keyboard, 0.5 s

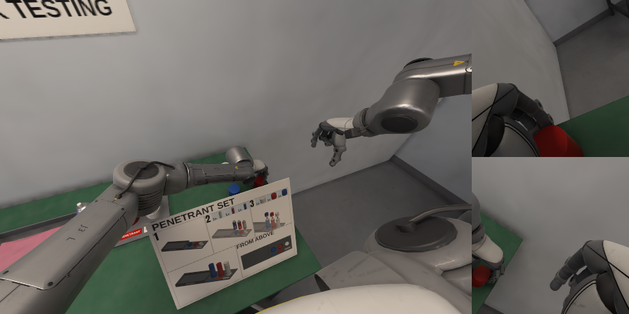R 269 362 392, 0 100 0, -26 0 97, 48, tips 11 7 134, 16 95 136, 7 47 80, -11 43 71. L 102 656 508, 0 100 0, -81 0 -59, 42, tips 14 -23 134, 25 -82 135, 6 -81 135, -11 -77 132. Base. Head -22 44. Camera 684, 0 70 72, 100 0 0

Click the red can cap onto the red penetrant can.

R> x1 L> a19 r65 s6 q1 x16 index 0 1 -1 middle 0 1 0 ring 0 2 0
